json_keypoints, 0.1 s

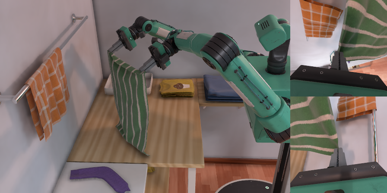R 781 -148 1232, 71 58 -40, 32 25 92, 2. L 610 62 1231, 72 57 -40, -31 -25 -92, 2. Base. Camera 458 1233 1807, 11 -85 -51, -99 -9 -6
{"right": {"points": [696.0, -217.6, 1280.5, 777.4, -150.4, 1222.3, 784.4, -144.9, 1242.7]}, "left": {"points": [523.7, -7.1, 1278.6, 606.1, 58.8, 1220.4, 613.1, 64.4, 1240.8]}, "base": [0.0, 0.0, 0.000]}

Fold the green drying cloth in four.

{"right": {"points": [682.0, -228.6, 1277.0, 761.6, -163.2, 1214.6, 768.8, -157.4, 1233.2]}, "left": {"points": [509.3, -18.7, 1274.2, 590.2, 46.0, 1212.7, 597.5, 51.8, 1232.1]}}
